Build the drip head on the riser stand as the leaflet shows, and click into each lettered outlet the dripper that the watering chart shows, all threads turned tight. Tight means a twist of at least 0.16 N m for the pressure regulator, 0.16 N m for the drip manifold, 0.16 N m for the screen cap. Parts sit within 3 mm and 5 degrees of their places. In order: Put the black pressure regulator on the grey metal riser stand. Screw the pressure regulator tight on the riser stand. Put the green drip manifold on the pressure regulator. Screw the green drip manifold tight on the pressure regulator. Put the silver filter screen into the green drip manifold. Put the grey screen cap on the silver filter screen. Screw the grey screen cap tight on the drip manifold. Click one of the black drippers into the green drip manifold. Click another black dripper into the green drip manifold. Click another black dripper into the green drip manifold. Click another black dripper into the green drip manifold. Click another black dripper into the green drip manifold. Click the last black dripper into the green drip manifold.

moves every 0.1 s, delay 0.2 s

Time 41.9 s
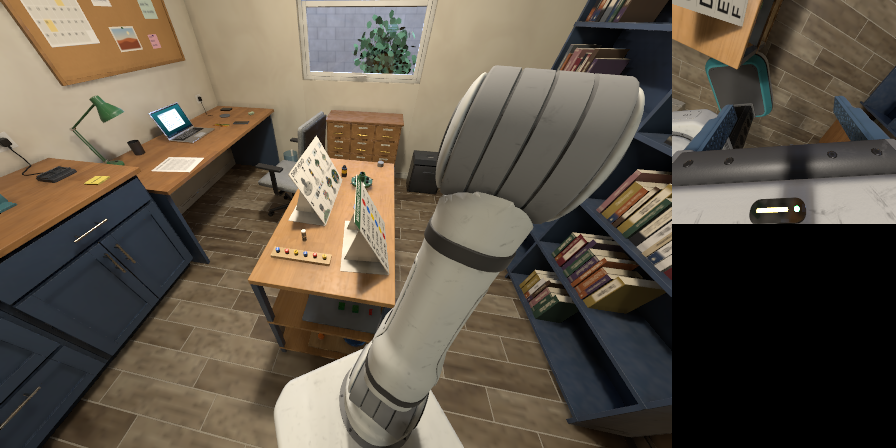C543 R585609363500600499594501535110e534522290

hold
B500500498
B500500494
B500500487
B500500478
B499500468
R501500500 B499500460
R501500499 B499500451
B500500444
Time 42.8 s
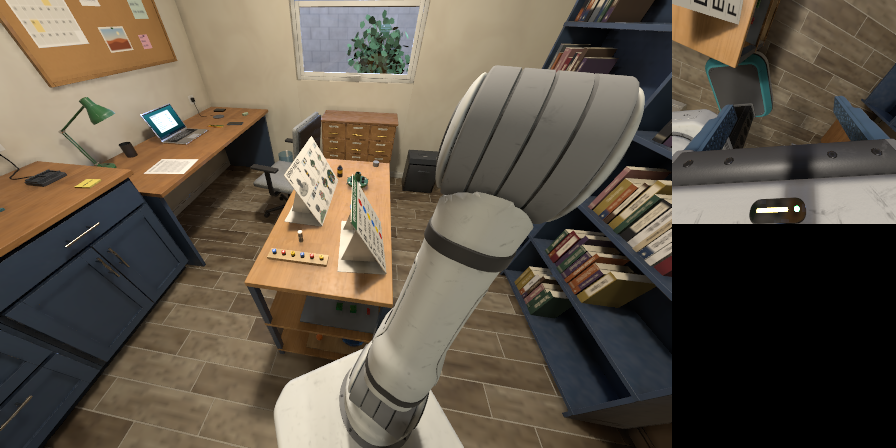C543 R585609363500600499594501535110e534522290

B500500436
B500500427
B499500419
R501500500 B499500411
R501500499 B499499404
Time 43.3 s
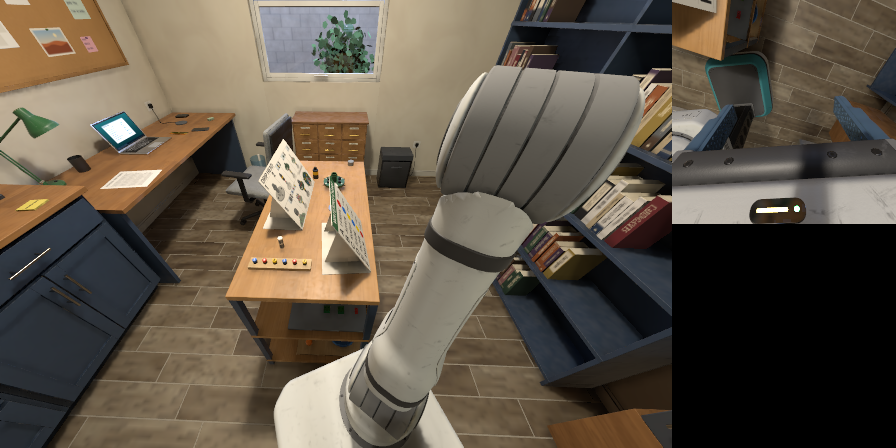C543 R585609362500600499594500535110e534522290

B499499398
B498499392
R500499499500501500500 B498499386
B499498380
B499498375
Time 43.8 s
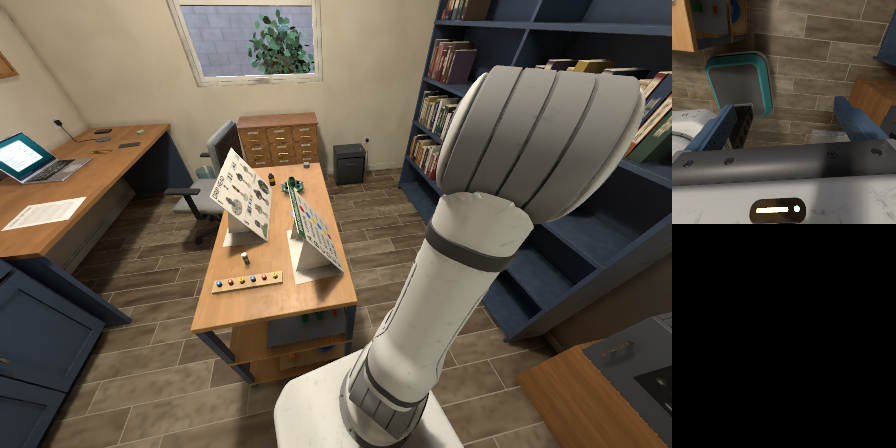C543 R586609362500600499594501535110e534522290

R501501501 B497500373
B498497371
B500495371
B498498372
B497499372
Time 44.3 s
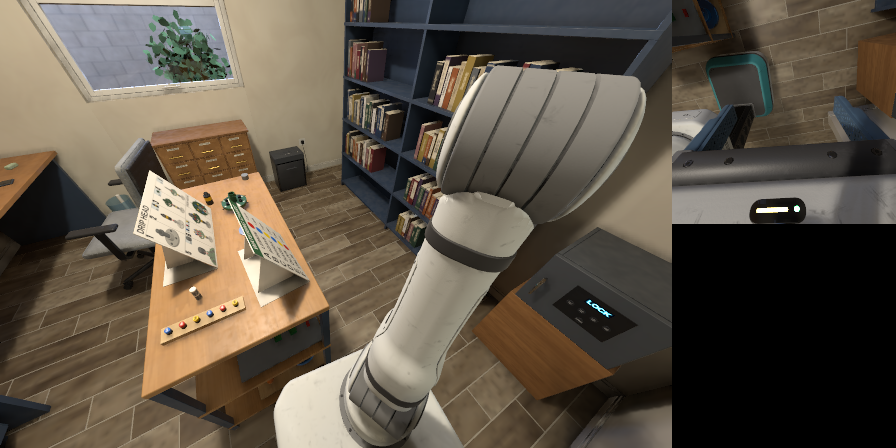C543 R586608363500600500594500534110e535522292

B500494377
B499495380
B495500387
B496496386
B498492391
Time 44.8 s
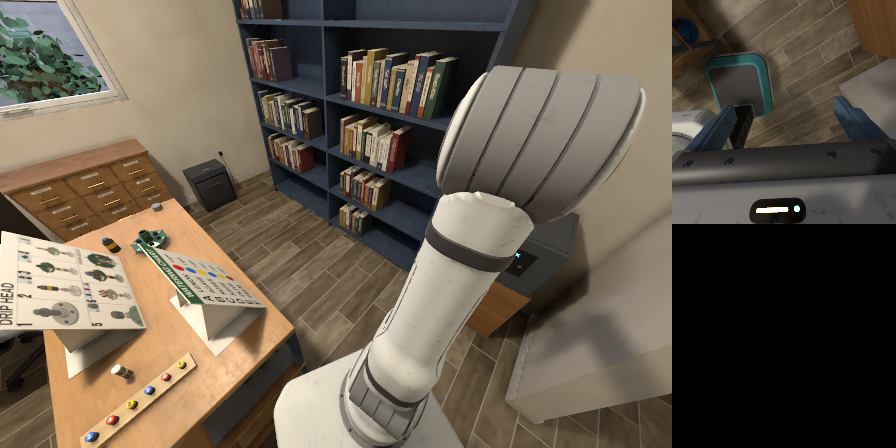C543 R585610361499600498594502535110e532522288

B496496392
B497496391
B501491400
R504506509 B500494405
B498498412
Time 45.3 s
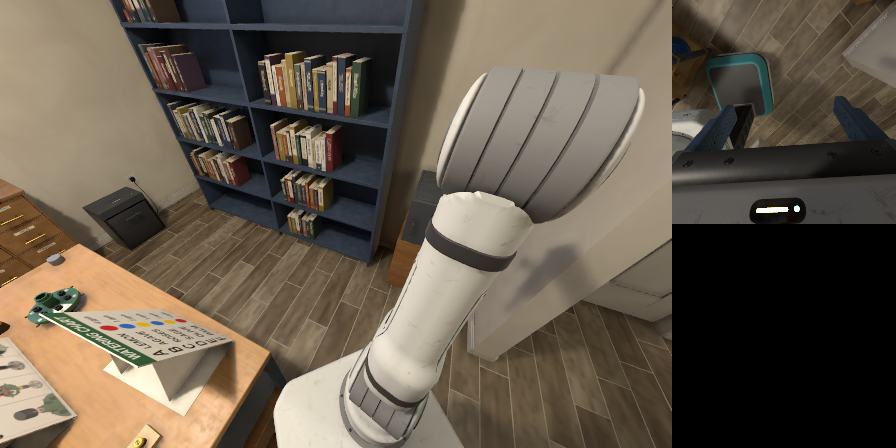C542 R586607363500600500594500535110e535522293

R496494492 B501494417
B500493424
R501504505 B498497432
B498495435
B499493442
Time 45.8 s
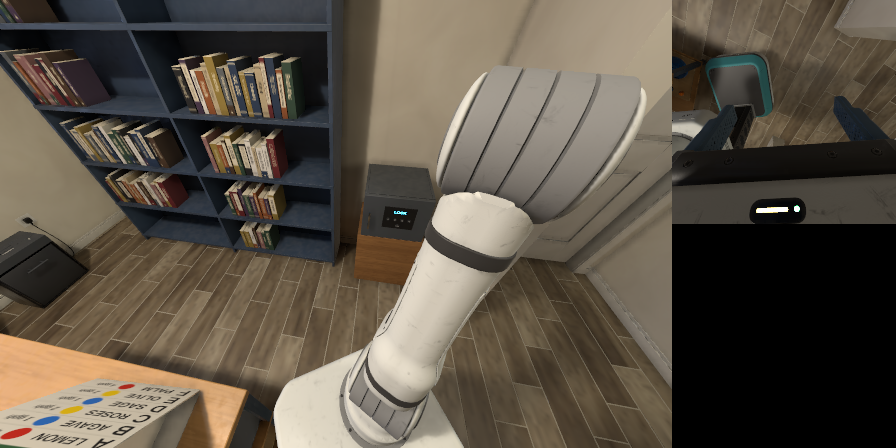C543 R585610362499600499594501535110e533522288

B498494449
R498498498 B498495454
B498494462
R501502503500499500500 B497494468
B496494475
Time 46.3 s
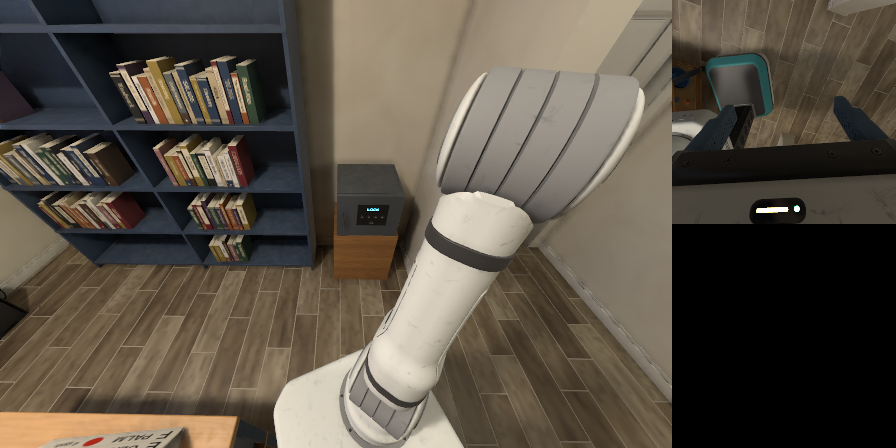C543 R586608363500600500594500535110e534522291

hold
R499500500
hold
hold
R500499499
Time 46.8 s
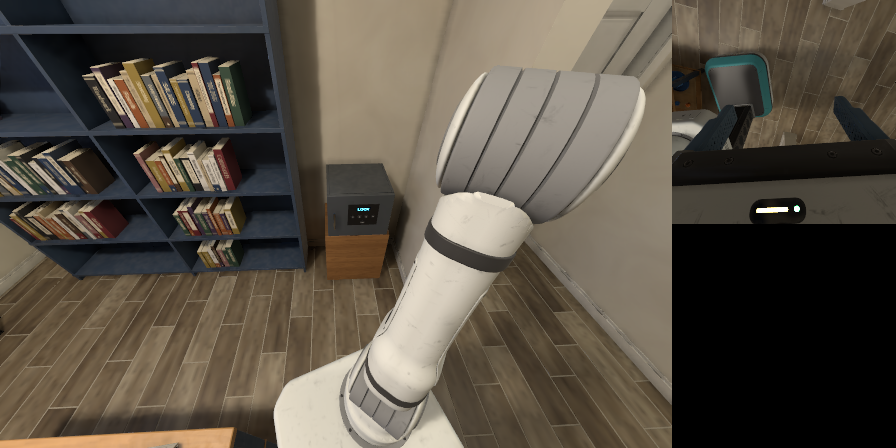C543 R585609362500600500594500535110e533522290

hold
hold
hold
hold
B500500500
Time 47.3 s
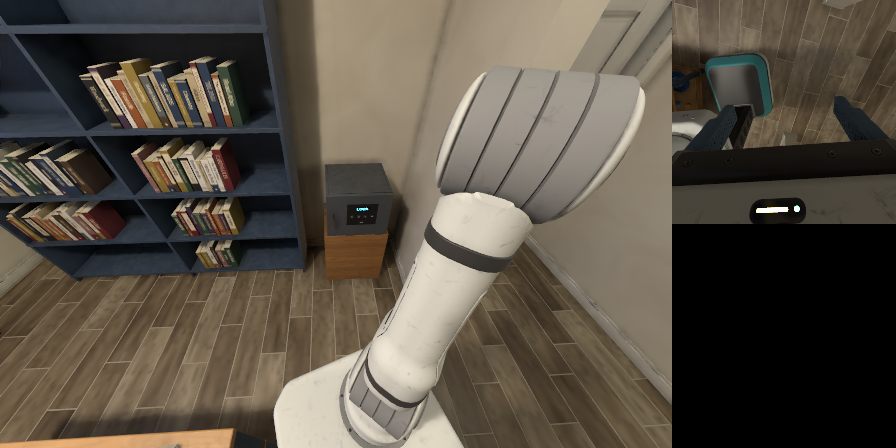C543 R585609363500600500594500535110e534522290

B502500501
B504500504
B506500508
B510500513
B514500519
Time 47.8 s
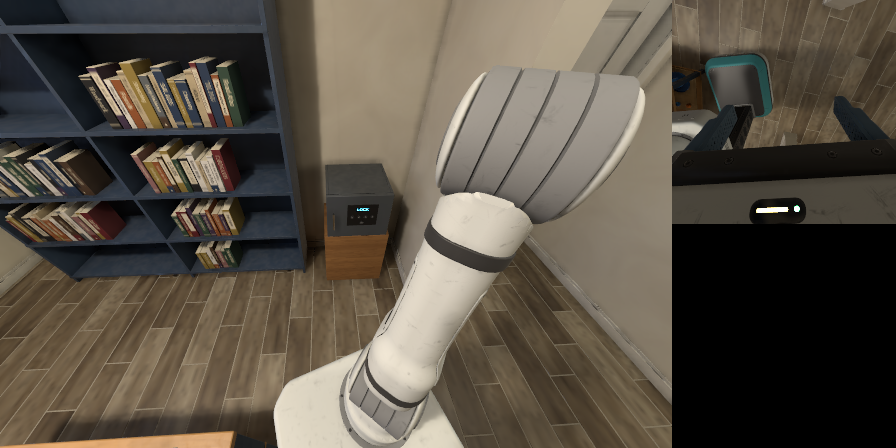C543 R585609363500600500594500535110e534522290

B518501526
R499500501 B522501532
B526501537
B529502543
B532502548
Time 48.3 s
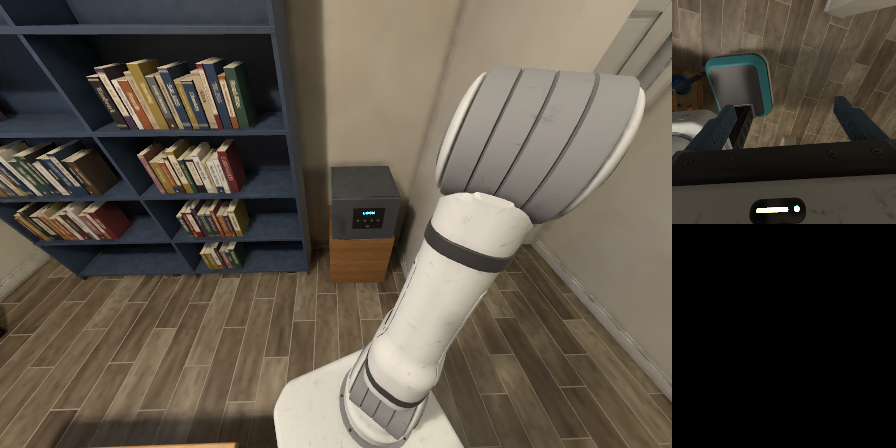C543 R585609363500600500594500535110e534522289

B535503552
R499500501 B538504554
B541505557
B544505558
B547506559
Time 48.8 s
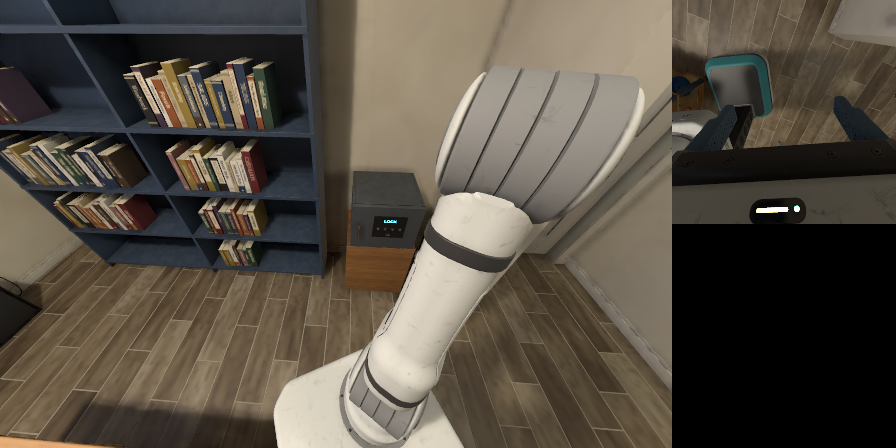C543 R585609363500600500594500535110e535522289

B550506561
B552507561
B553507561
B555508561
R499500500 B557509559
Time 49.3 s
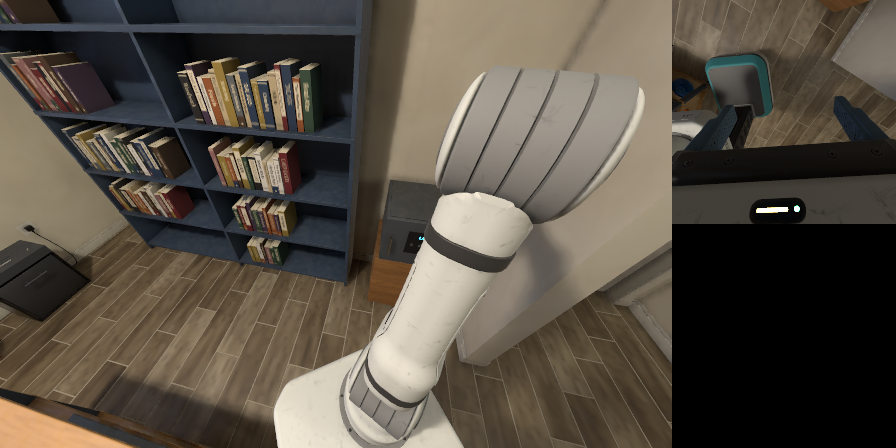C543 R585609363500600500594500535110e535522288

B558508556
B559508556
B562509552
B561508551
B562508551
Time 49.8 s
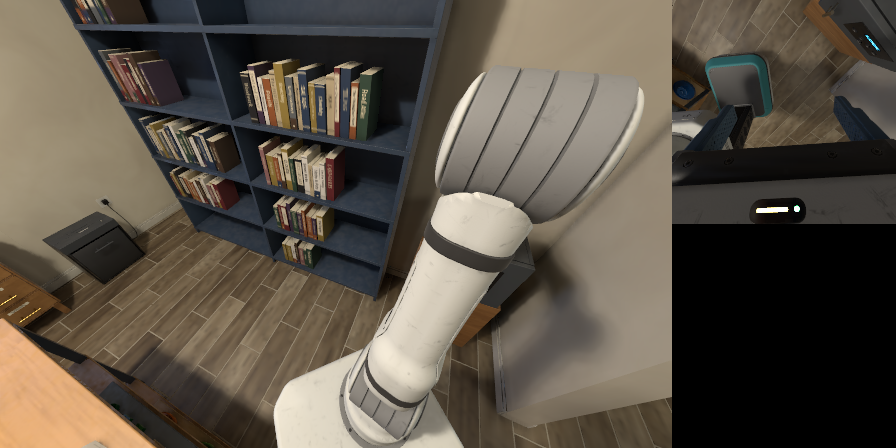C543 R585609363500600500594501535110e535522287

B564510550
B565510551
B563508550
B565510551
B564511551
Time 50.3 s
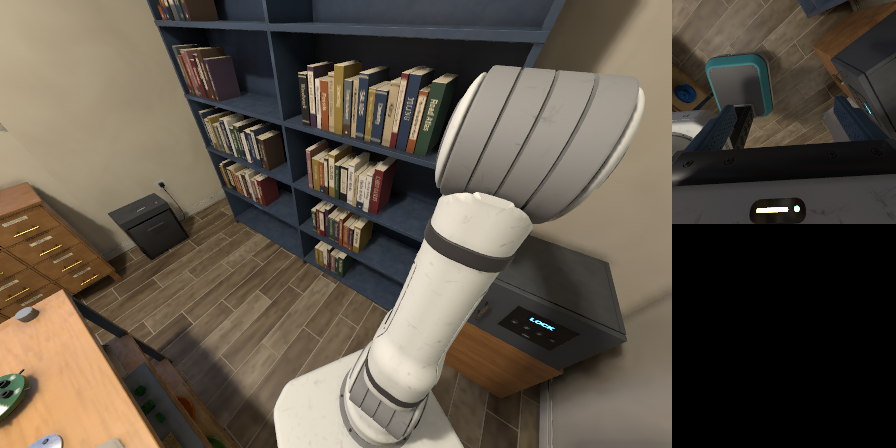C543 R585609363500600500594500535110e535522287

B562509552
B561510550
B561512548
B558511550
B556512552
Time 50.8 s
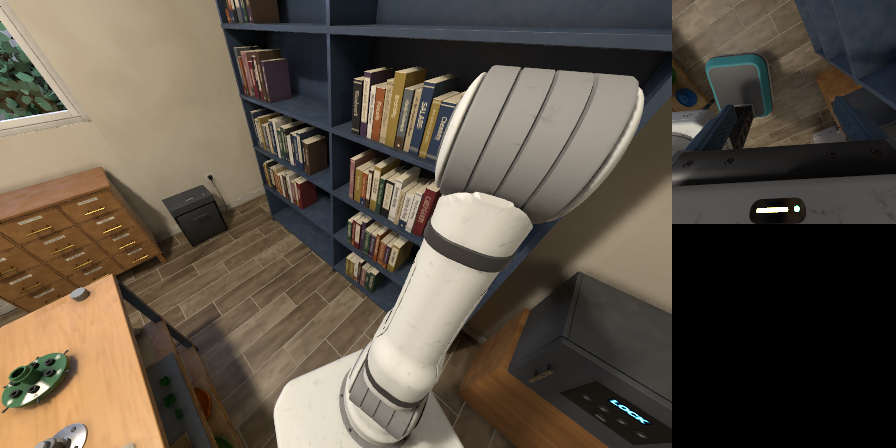C543 R585609363499600500594501535110e535522287

B556514547
B554513546
B550512545
R504500497 B549514541
B547514538
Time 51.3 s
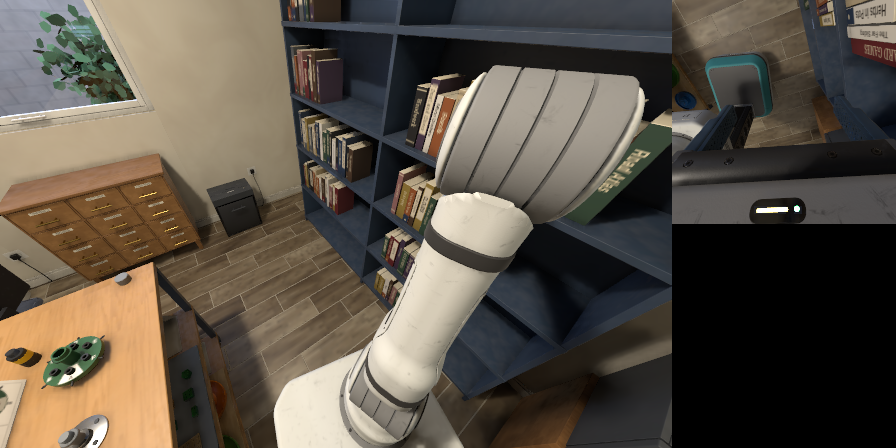C543 R585609363500600500594500535110e535522287

B544514537
B542515535
B540515532
B537515529
B534515525
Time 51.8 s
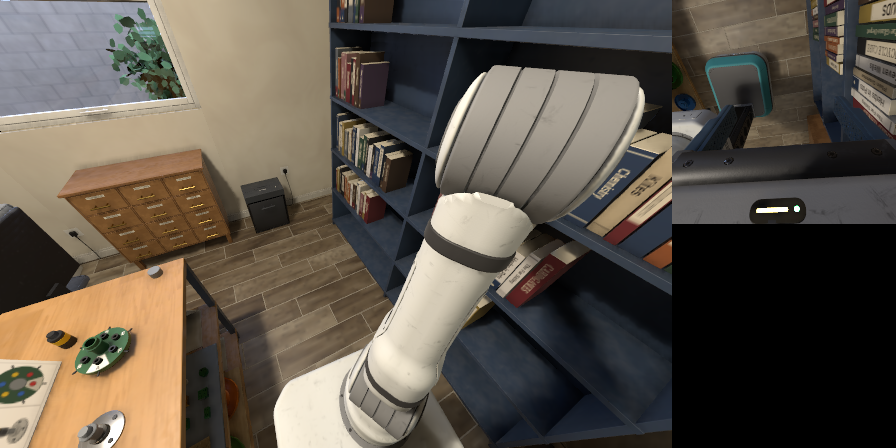C543 R585609363500600500594500535110e535522288

B531516522
B528516519
B525516516
R502500499 B523517512
B520517508
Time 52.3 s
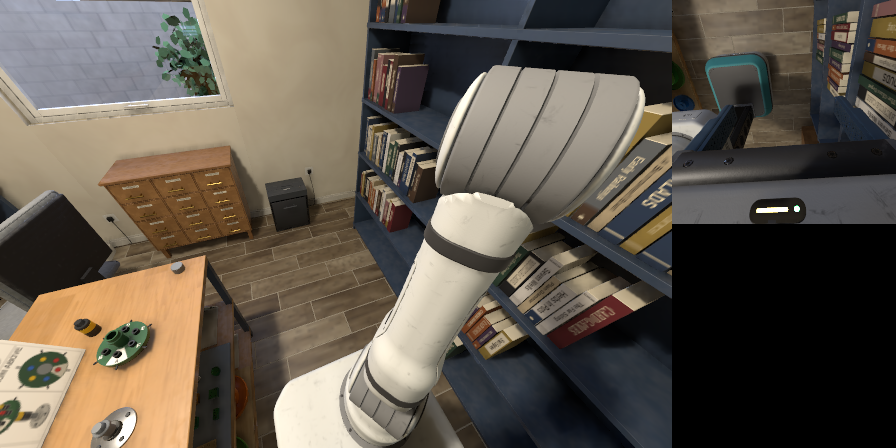C543 R585609363500600500594500535110e534522289

B516517504
B513517500
B510517498
B507517496
B503517496
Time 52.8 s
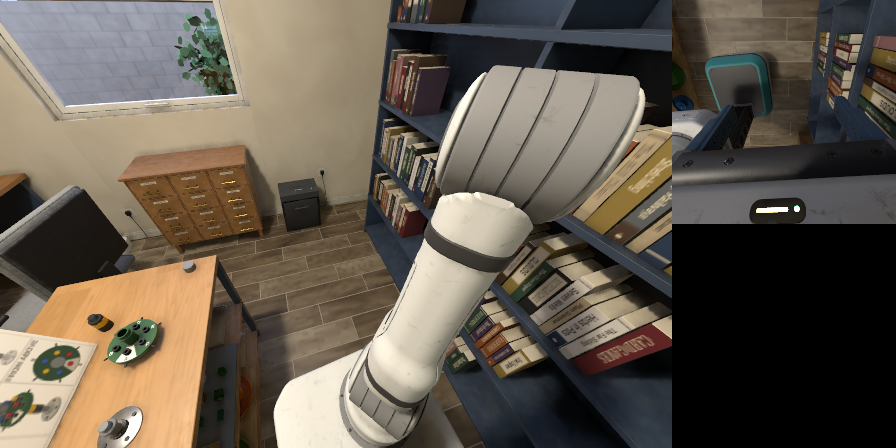C543 R585609363500600500594500535110e534522290

B502517500
B503517508
R499500500 B505517518
B507517530
B509517541
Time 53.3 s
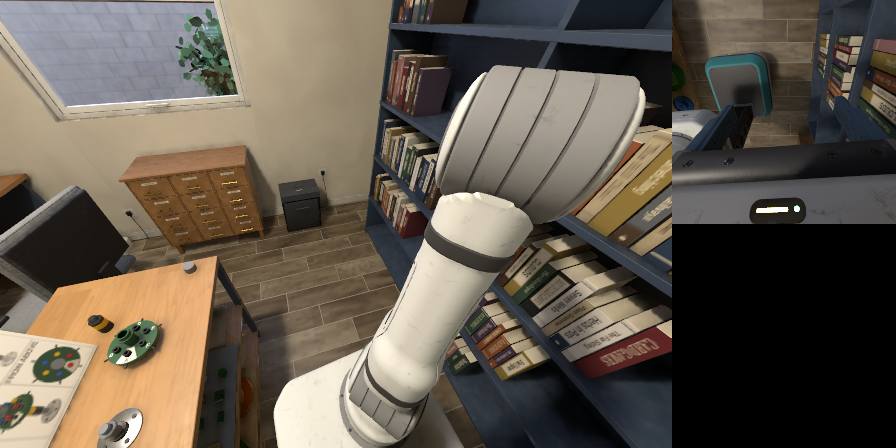C543 R585609363500600500594500535110e534522290

R499500501 B510517548
B511517555
B512517564
B513517571
B515517578
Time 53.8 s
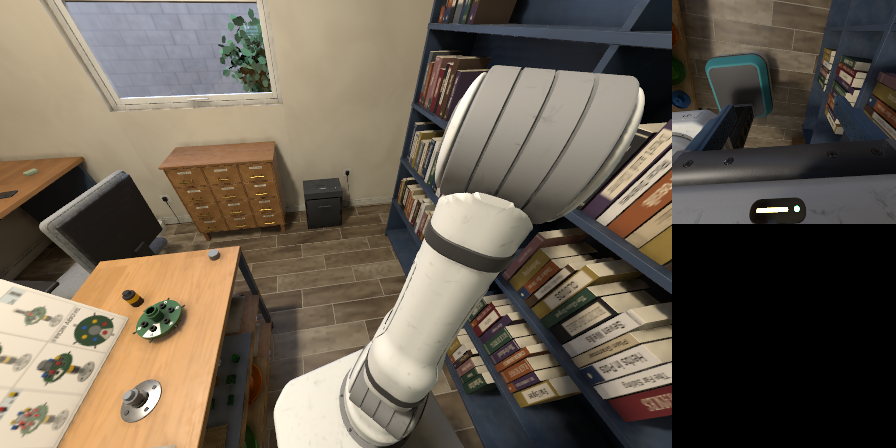C543 R585609363500600500594500535110e534522290

B516517582
B518517586
R499500500 B518517591
R500500500 B521518597
B521517599
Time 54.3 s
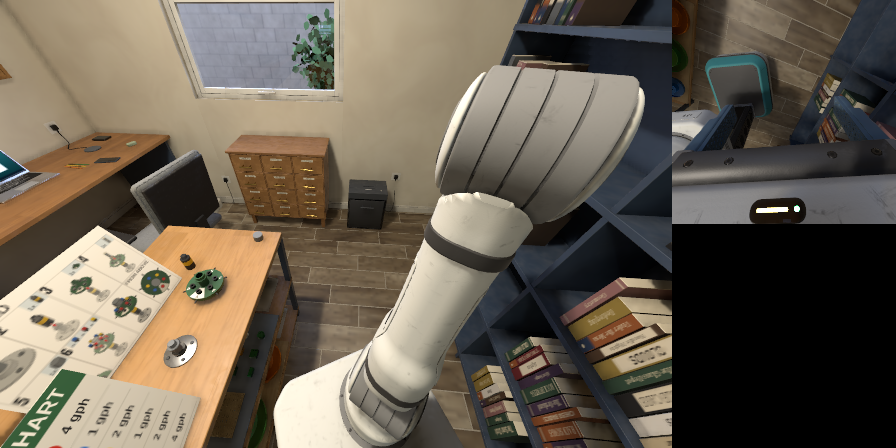C543 R585609363500600500594500535110e534522289

B519515599
B518516597
B521521593
B520518592
B517516591
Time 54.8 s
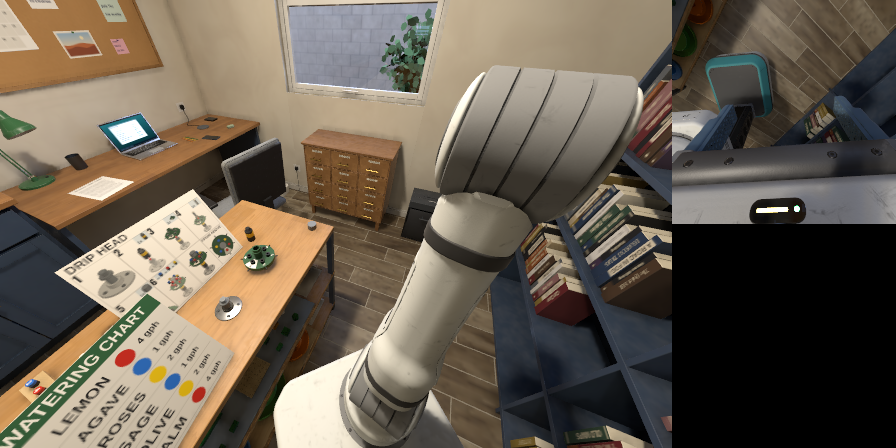C543 R584609363499600500594501535110e534522290

B519520585
B517520582
B511516581
B513521572
R497500501 B513525563
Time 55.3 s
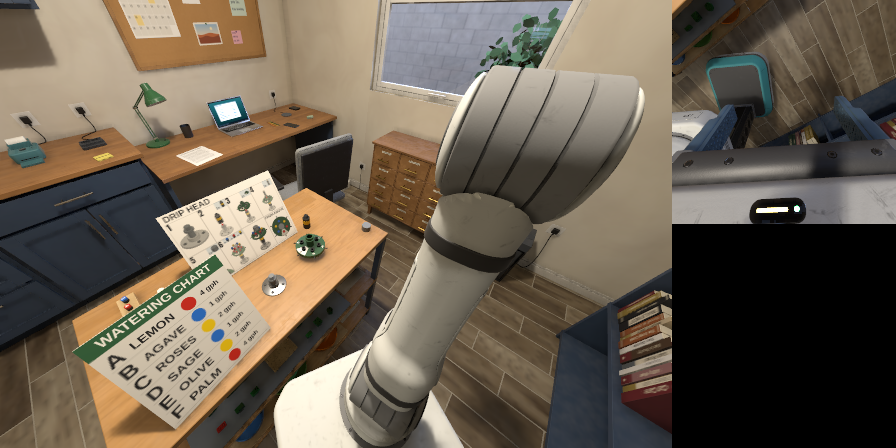C543 R585609363500600499594500535110e535522289

R494499502 B509521558
B508522555
B507526545
B504524541
R504500498 B503524539
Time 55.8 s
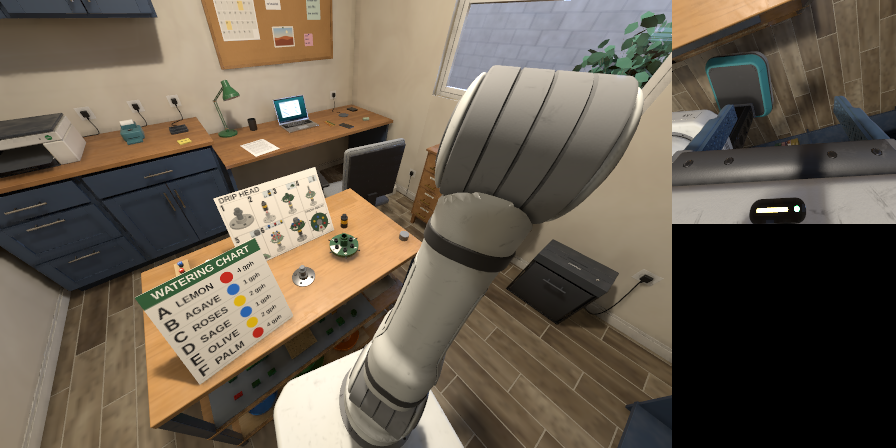C543 R584609363499600500594501535110e534522290

B503526528
R496500501 B500526519
B498525514
hold
hold
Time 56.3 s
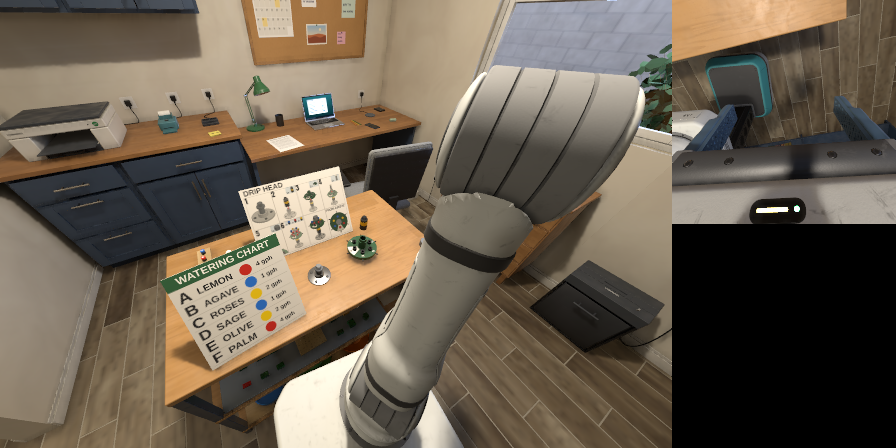C543 R585609362500600499594500535110e534522290

hold
hold
hold
hold
hold
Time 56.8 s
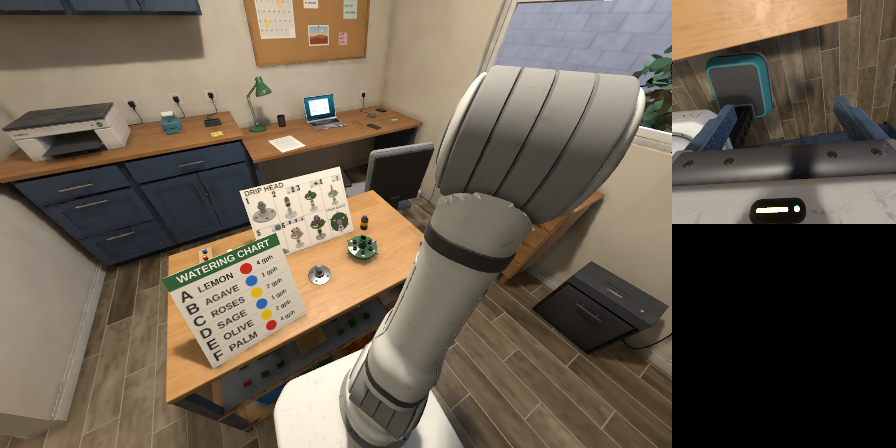C543 R585609363500600500594500535110e533522290

hold
R493505510500494500460 B500500500
R485512523500488500460
R476519538500481500460
R473523543500477500500
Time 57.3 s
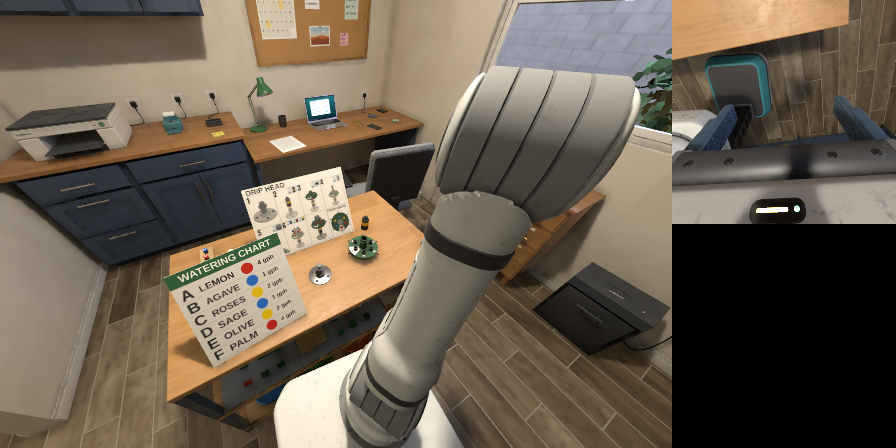C543 R583610365500600500592500540110e533522292

R470524544501474500460
R468526546501472500460
R468526547501471500466
R468526546501471500500
R468526546501472500500
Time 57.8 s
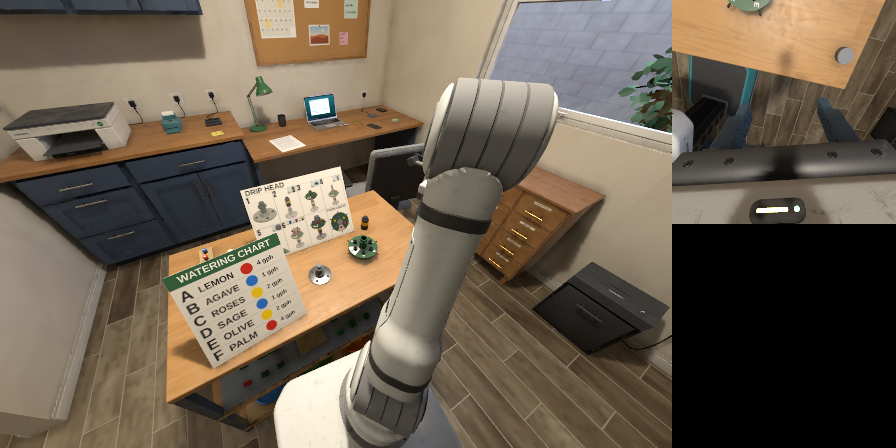C543 R569622386500600499567500574069e536526306

R469527545501472500500
R470528545501473500500
R471530545500474500500
R471531545500476500500
R472532544501476501500
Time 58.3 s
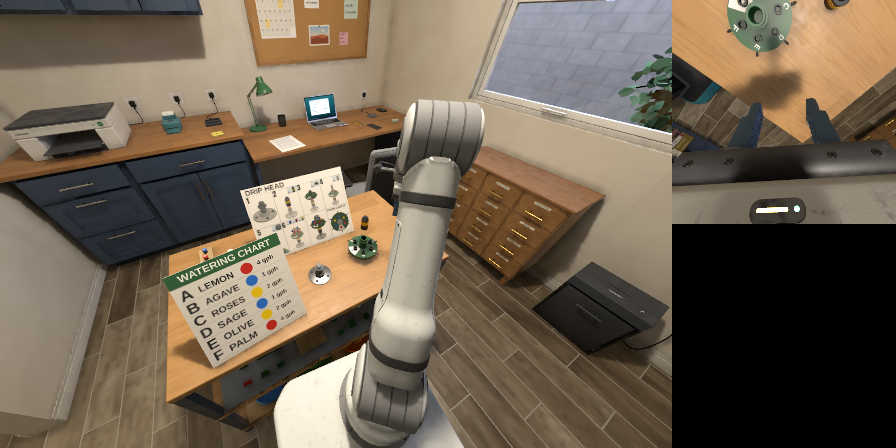C543 R553636409500600500524500597048e534535326

R473533543501477501500
R474535542501477500500
R475538541501477500500
R478540538501477500500
R484538529501479500500
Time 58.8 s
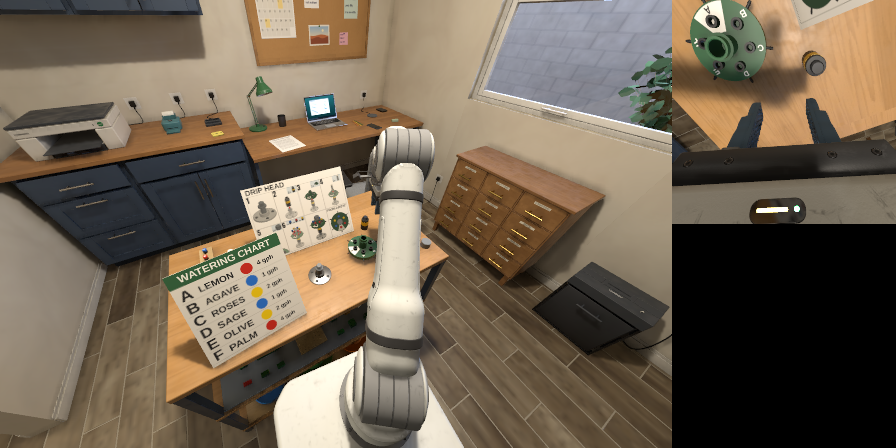C543 R540653431500600499483501599048e530551346

R490533519501482500500
R496519509501489500500
R499507503
hold
hold
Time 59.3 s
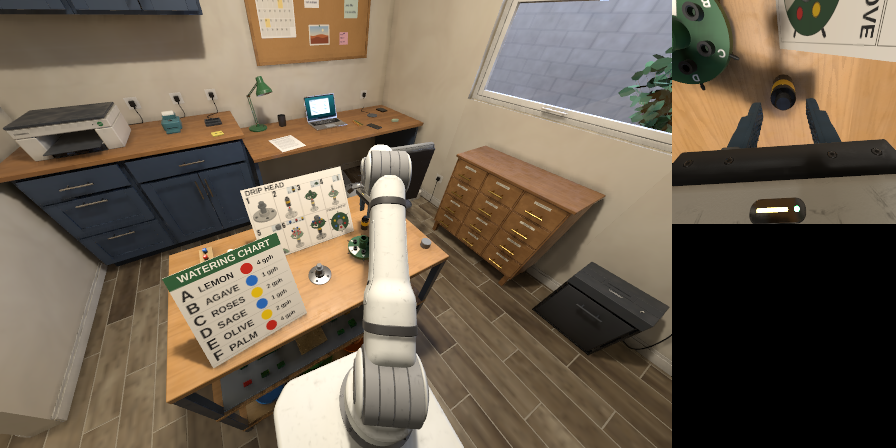C543 R534668442500600500456500590048e527567358

R502508499
R503518499
R502526499
R501527500
R500523500
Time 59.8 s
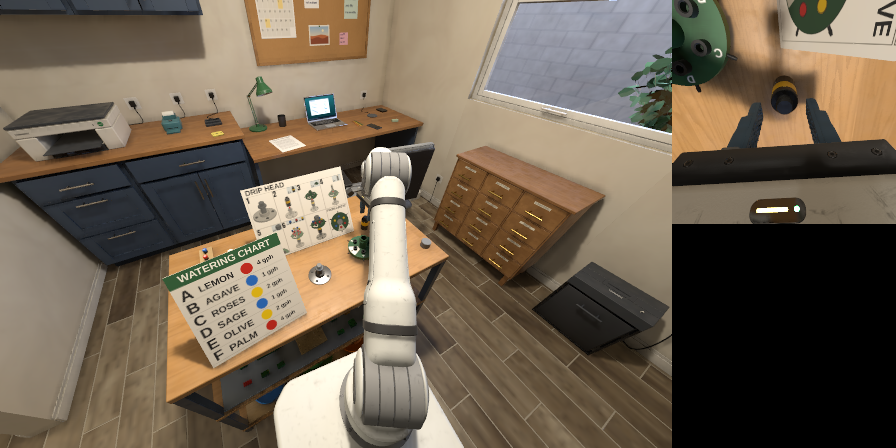C543 R534673442500600500456500590048e528569359

R500518500
R500509500
hold
hold
hold
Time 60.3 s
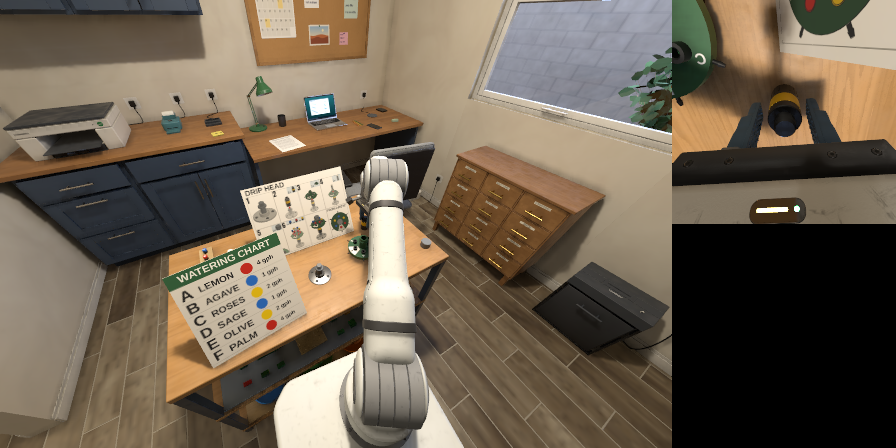C543 R534682441500600500456500590048e528574362

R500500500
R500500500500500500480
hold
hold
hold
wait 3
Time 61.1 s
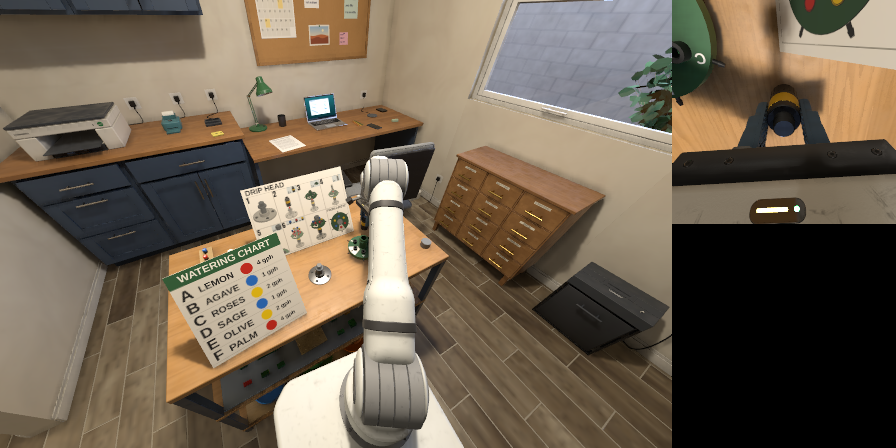C543 R534682441500600500456500590033e528574362

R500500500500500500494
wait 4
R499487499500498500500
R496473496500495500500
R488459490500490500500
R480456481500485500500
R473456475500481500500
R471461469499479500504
